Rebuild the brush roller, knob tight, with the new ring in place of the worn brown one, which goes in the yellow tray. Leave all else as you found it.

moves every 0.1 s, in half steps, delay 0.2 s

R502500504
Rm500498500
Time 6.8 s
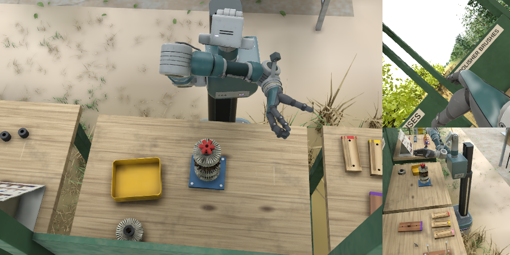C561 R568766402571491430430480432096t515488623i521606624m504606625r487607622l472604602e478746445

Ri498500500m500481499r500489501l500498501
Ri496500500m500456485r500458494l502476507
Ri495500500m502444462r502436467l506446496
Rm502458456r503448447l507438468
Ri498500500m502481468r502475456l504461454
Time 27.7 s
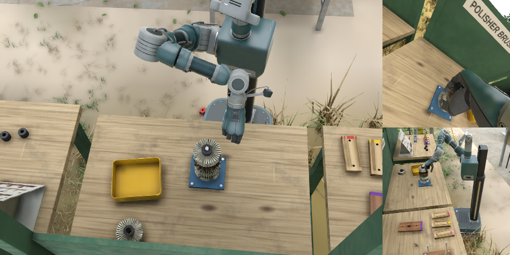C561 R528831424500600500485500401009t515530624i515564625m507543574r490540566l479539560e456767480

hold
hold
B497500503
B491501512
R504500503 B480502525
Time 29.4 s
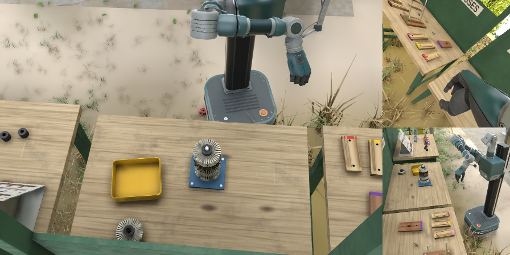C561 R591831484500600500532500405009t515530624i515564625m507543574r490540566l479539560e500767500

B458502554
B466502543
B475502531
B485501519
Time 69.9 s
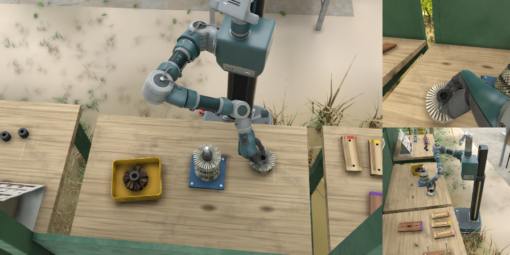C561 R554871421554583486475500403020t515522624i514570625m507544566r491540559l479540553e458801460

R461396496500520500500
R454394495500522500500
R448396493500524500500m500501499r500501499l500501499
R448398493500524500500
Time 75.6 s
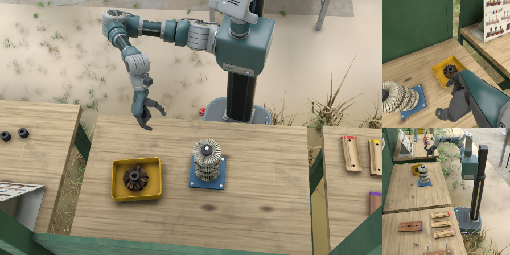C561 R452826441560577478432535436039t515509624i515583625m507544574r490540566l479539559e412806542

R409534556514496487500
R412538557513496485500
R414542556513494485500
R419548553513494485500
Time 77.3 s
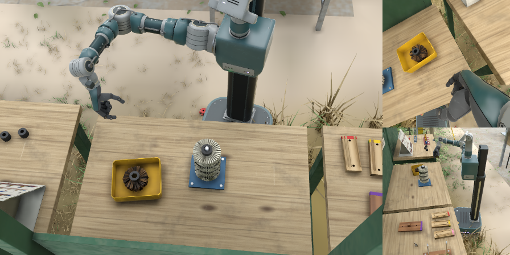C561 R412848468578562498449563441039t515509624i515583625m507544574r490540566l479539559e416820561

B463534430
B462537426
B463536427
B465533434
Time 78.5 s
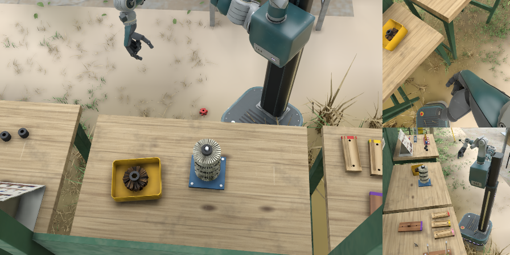C561 R436847538571562467430562466039t515509624i515583625m507544574r490540566l479539559e475820621

hold
hold
hold
hold
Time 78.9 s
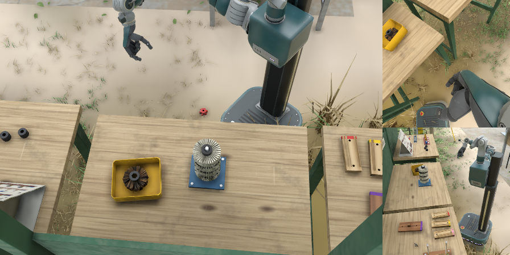C561 R436847537571562468430563466039t515509624i515583625m507544574r490540566l479539559e475820621

hold
R504502498499502498500
R507508497500504496500
R509516496502506490500
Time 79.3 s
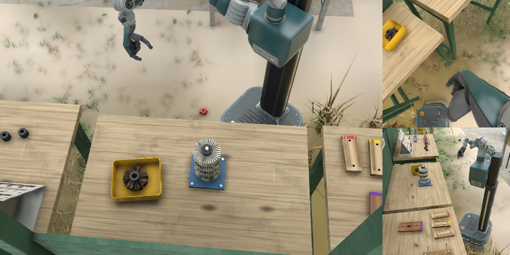C561 R436847537571562467430563466039t515509624i515583625m507544574r490540566l479539559e475820621

R513522494502508486500
R514528491500512482500
R517536490501514478500
R520542491503518474500
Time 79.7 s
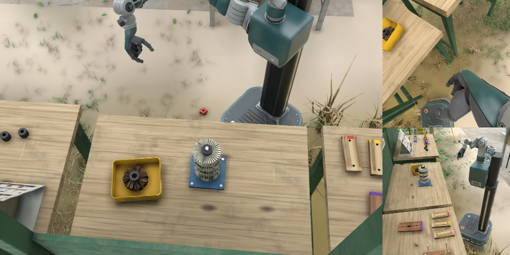C561 R437851536574557465433568470039t515509624i515583625m507544574r490540566l479539559e475820621

R522548490506520471500
R524552491506524466500
R525558493507526464500
R527564496508530461500
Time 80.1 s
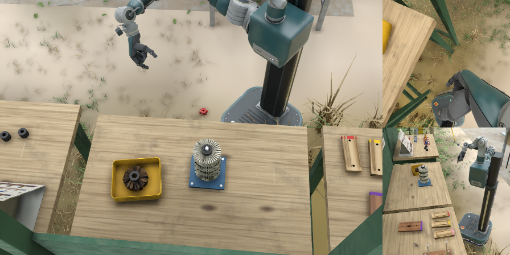C561 R441860534579543456445581480039t515509624i515583625m507544574r490540566l479539559e475820621

R530568497511534457500
R531572501515536456500
R533576504518538454500
R533578509519542451500
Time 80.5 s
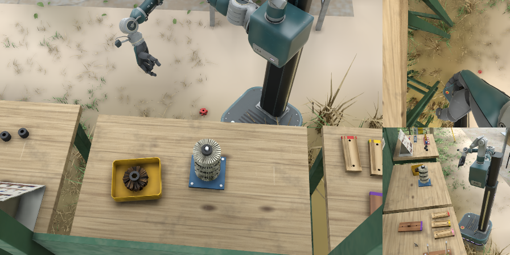C561 R446872532577523441469595496039t515509624i515583625m507544574r490540566l479539559e475821621

R535582514523546450500
R537586522525546451500
R540588528529548449500
R540588534532550450500
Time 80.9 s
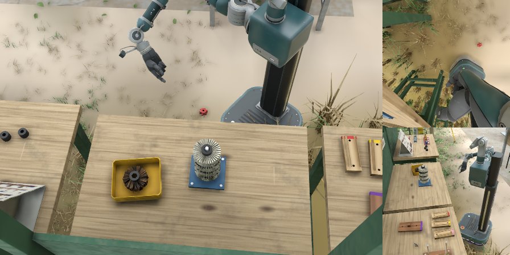C561 R451886533565510424500599513039t515509624i515583625m507544574r490540566l479539559e475822621

R542590542534550449500
R545590550534550451500
R547588558537552452500
R549584563540552453500
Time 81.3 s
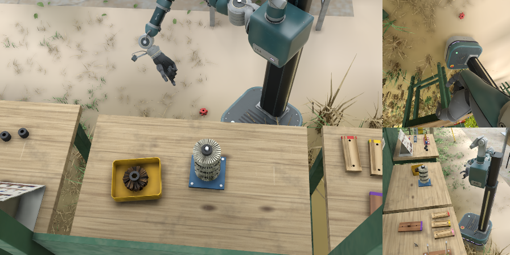C561 R459907540535510407547584527039t515509624i515583625m507544574r490540566l479539559e475823621

R553582570542550454500
R555578576541548456500
R555572580543548460500
R555566585542546463500e506506504
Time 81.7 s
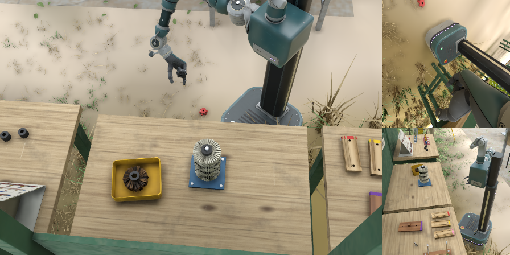C561 R467926553507531405581554523039t515509624i515583625m507544574r490540566l479539559e475824621

R558558586541544465500e503508501
R558552586540542468500e500506500
R556544582538538469500e499504498
R552538579536536472500e500506500
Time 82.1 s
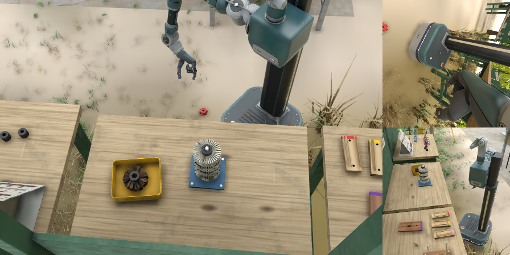C561 R476939568491554417595529508039t515509624i515583625m507544574r490540566l479539559e476826622

R551530576535532475500e502504499
R548522570533530480500e502502499
R545518563529526482500e502502499
R539514555524522485500e502504499
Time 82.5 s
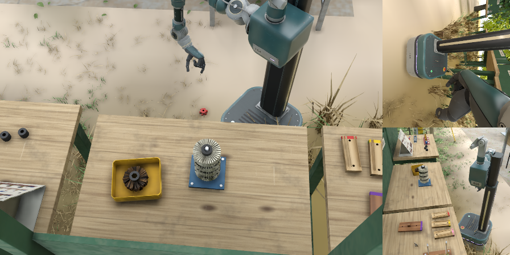C561 R488949587485578440599507485039t515509624i515583625m507544574r490540566l479539559e476826622

R530510546519516489500e502504499
R523506536516514492500e502502499
R518504525513510494500e501502497
R511502515506506495500e501502497
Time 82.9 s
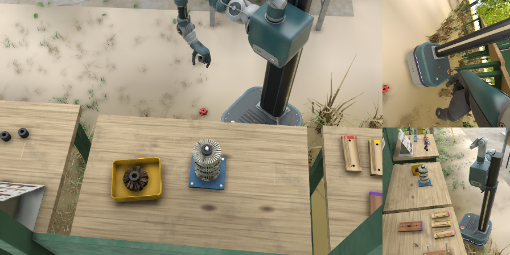C561 R494952598486588454596501473039t515509624i515583625m507544574r490540566l479539559e477827623

R504500505
Re501502497
hold
hold
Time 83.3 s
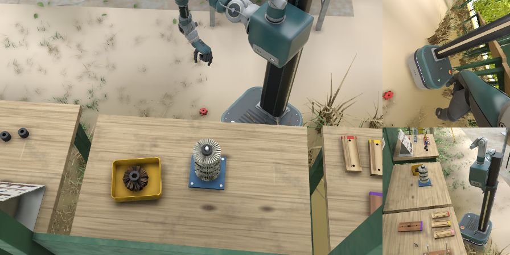C561 R497953602487591460595500468039t515509624i515583625m507544574r490540566l479539559e477827623

hold
R502502499
R502508499e499510498
R502514499e500518500
R500522500e500524500
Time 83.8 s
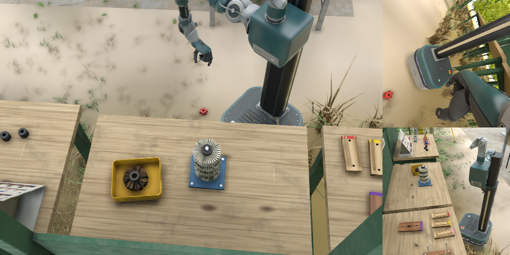C561 R497954602487591460595500468039t515509624i515583625m507544574r490540566l479539559e477827623

R500528500e500530500
R499534498e499538498
R502540499e499544498
R502546499e496550495
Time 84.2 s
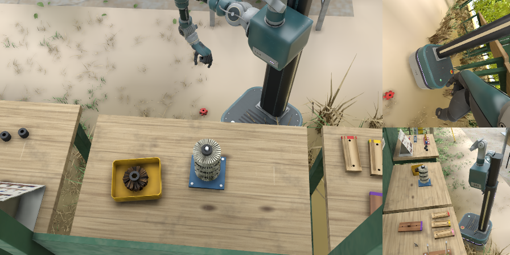C561 R497958602487591460595500468039t515509624i515583625m507544574r490540566l479539559e477832623

R502554499e494558492
R499552498e495556494
R502550499e498552496
R500546500e499548498
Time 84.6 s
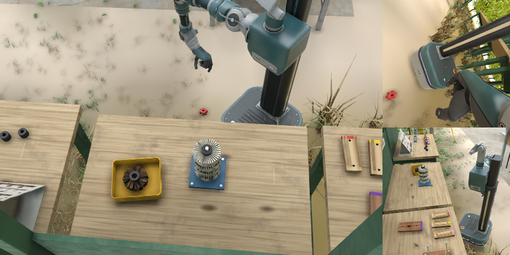C561 R497969602487591460595500468039t515509624i515583625m507544574r490540566l479539559e477841622

R502544499e499548498
R502542499e499546498
R501540497e500542500
R500542500e499544498
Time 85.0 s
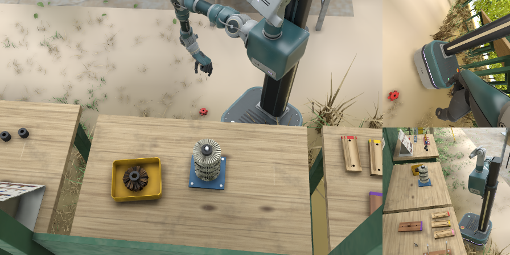C561 R497979602487591460595500468039t515509624i515583625m507544574r490540566l479539559e476851622

R500540500e499544498
R500540500e499542498
R500538500e499542498
R500536500e499540498
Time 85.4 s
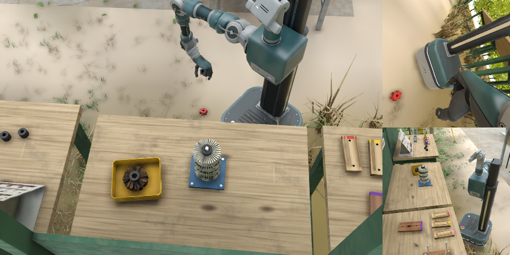C561 R497987602487591460595500468039t515509624i515583625m507544574r490540566l479539559e476860622

R501534497e500536500
R502540499e499542498
R502538499e499542498
R500536500e499538498
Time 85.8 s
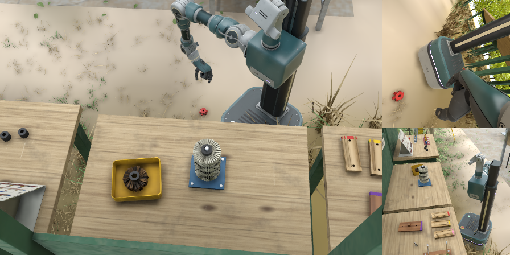C561 R497995602487591460595500468039t515509624i515583625m507544574r490540566l479539559e477868622

R500536500e499538498
R500536500e499540498
R501534497e499538498
R502532499e499536498
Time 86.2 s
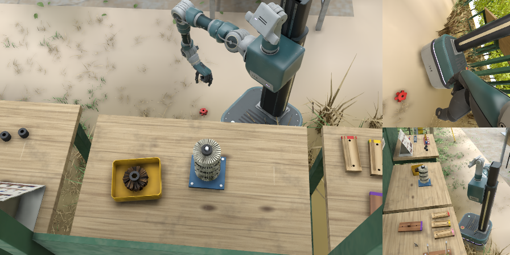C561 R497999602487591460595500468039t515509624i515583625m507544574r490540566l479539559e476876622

R500532500e499536498
R500532500e499536498
R500532500e499536498
R502530499e500532500
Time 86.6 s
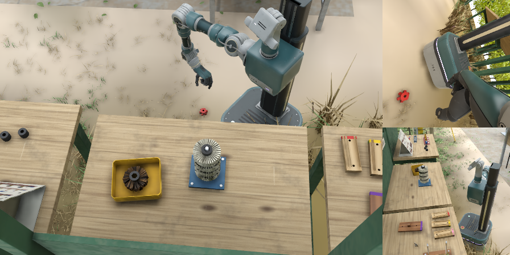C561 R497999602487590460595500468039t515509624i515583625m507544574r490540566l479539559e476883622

R500532500e497536499
R500536500e499540498
R499540498e499542498
R502538499e499542498
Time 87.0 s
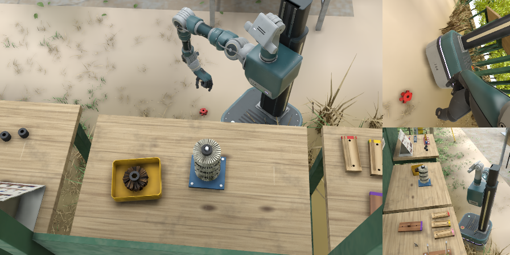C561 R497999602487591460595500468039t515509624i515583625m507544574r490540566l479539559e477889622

R499534498e499538498
R500534500e499538498
R501536502e499538498
R502536499e499540498
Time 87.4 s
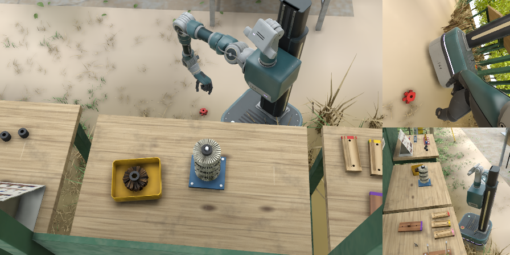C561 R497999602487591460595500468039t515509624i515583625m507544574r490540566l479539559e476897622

R500534500e499538498
R499532498e500534500
R500534500e500536500
R501538497e499542498
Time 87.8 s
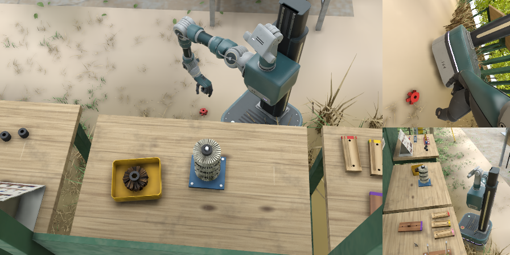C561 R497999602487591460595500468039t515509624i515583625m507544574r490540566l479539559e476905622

R500536500e499538498
R500534500e499536498
R501532502e499534498
R502530499e497534499
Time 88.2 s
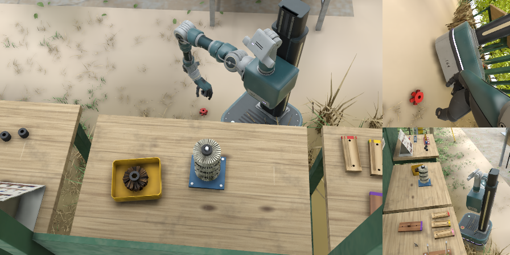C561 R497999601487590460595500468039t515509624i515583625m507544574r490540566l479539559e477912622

R499534498e499536498
R499538498e499540498
R503536501e499540498
R500530500e500534500
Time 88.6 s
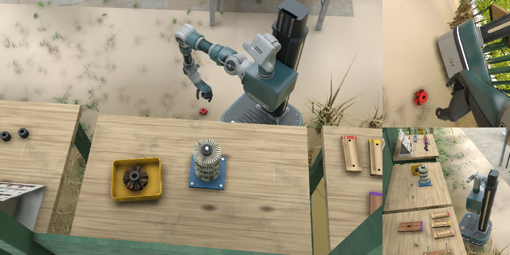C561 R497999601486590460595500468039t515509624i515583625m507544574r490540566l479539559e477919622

R500524500e503526505
R500518500e503520505
R502510499
hold
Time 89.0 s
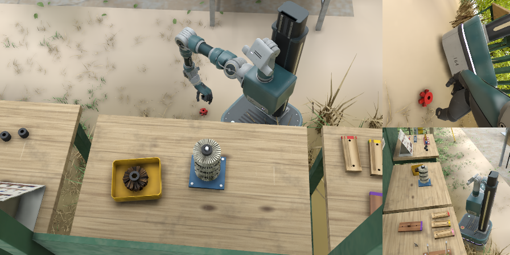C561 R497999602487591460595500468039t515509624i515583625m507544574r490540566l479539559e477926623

R500500500
hold
hold
R499508498493500503500
R499518498485500505500
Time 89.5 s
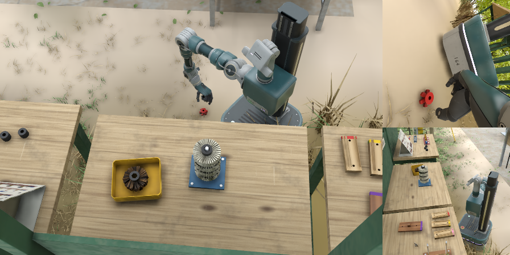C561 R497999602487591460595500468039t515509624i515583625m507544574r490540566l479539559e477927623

R499528498477500508500
R498534496472500511500e499566483
R497536495470502512500e502576481
R500538496469502510500e512580483
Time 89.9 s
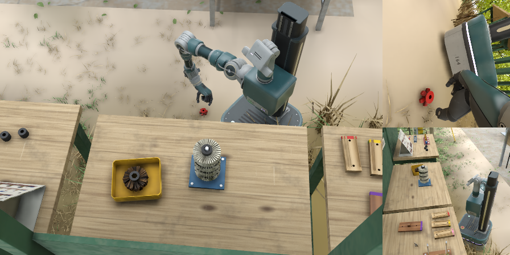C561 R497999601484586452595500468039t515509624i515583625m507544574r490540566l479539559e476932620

R497536493468502513500e515582480
R500534496472500511500
R497528495477500508500
R498520496484500508500
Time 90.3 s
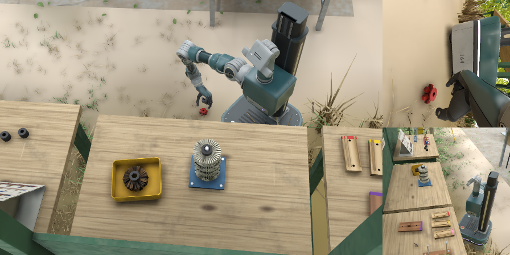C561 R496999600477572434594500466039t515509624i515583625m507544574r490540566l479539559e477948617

R499510498491502504500
hold
hold
hold
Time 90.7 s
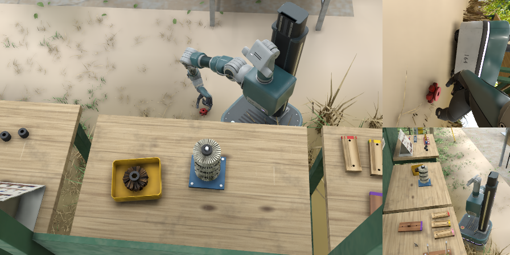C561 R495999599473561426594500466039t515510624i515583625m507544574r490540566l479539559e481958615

hold
hold
hold
R497500499
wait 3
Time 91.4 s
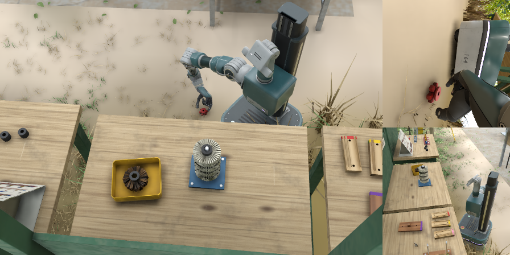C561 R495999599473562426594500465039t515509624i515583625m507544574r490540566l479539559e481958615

R500510500
R500520500
R500526500
R498526501
R500526500
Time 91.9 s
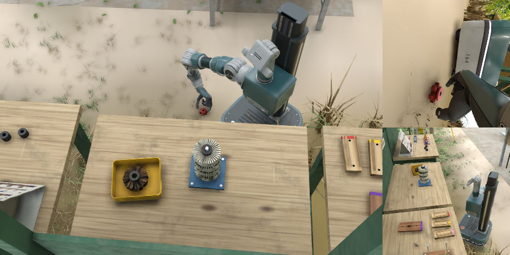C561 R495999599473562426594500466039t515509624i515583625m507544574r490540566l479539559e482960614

R500524500
R500514500
hold
hold
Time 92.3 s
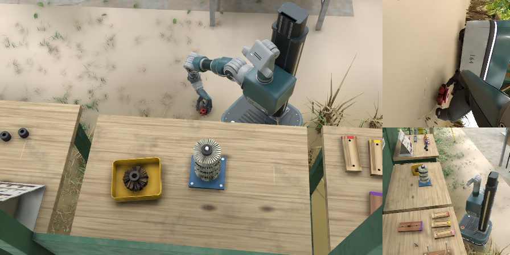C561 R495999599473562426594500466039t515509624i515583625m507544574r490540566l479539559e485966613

hold
Rt500505500i500494501
Rt500511500i500488501
Rt500511500i500488500
Rt500510500i501488500
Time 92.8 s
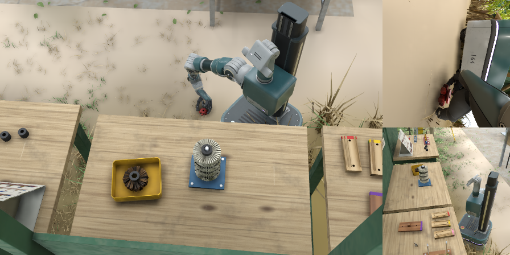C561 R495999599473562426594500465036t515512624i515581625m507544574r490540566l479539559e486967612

Rt500503500i501494499
Rt501511498i502486497m500500497r500500498l500501498
Rt502520496i503479494r500500497
Rt502522496i503479495m500500497l501500497
